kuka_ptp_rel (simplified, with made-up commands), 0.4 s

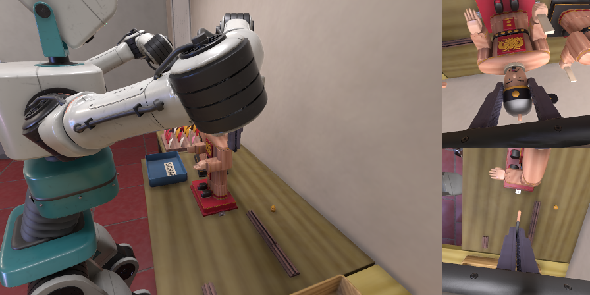R joints 124 59 -100 111 -68 102 -24, 392 -275 287, 1 -1 -100, 97 -23 1, 4. L joints 115 1 -88 103 -103 86 -90, 445 -107 298, 59 -14 -79, 24 97 0, 47. Torso joints 337. Base. Camera 58 -704 518, 52 75 -41, 83 -56 1

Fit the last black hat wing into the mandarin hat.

R: PTP_REL {A1 0.33, A2 -15.73, A3 1.09, A4 -13.12, A5 3.85, A6 -0.15, A7 2.49}
R: GRIP(0.0)
L: PTP_REL {A1 -0.02, A2 -0.05, A3 -0.04, A4 -0.03, A5 -0.03, A6 -0.02, A7 0.02}
L: GRIP(37.6)
